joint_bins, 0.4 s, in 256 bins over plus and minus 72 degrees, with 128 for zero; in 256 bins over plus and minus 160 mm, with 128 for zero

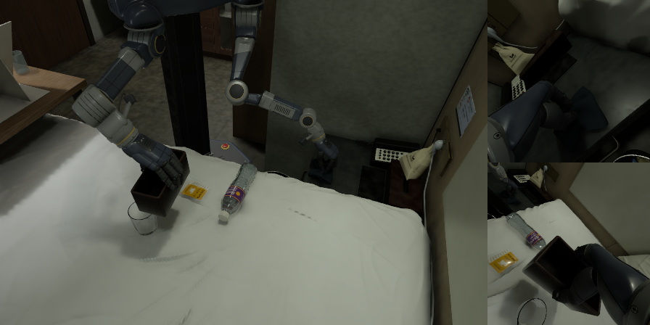R joints 56 76 -47 59 83 -93 -48, 563 -401 873, 0 0 -100, 71 71 0, 71, tips 21 5 124, 20 92 125, 3 91 126, -13 89 121, -28 94 107. L joints -40 40 93 71 -28 -38 -23, 546 294 514, 0 0 -100, -91 -41 0, 3, tips 19 -39 124, 21 -59 128, 4 -56 127, -13 -47 122, -27 -49 109. Torso joints 399. Base. Camera 1172 -577 1481, -60 43 -68, 57 82 1

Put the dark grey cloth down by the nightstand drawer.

128 128 128 128 128 128 128 150 128 128 128 128 128 128 128 128 128 128 128 128 128 128 128 129 127 128 126 128 130 128 0 128 128 129 128 128 128 128 128 128 128 128 128 128 128 128 128 128 128 128
